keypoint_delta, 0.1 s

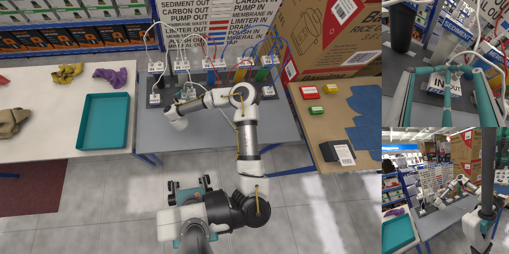R -40 871 594, 8 37 93, 100 -2 -8, 6, tips 0 -10 196, 8 7 197, 2 7 195. Base. Camera 1741, 0 93 36, 100 0 0

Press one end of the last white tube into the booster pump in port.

R501494503496502499507501498t500515496i482487492m508487494 B500500500
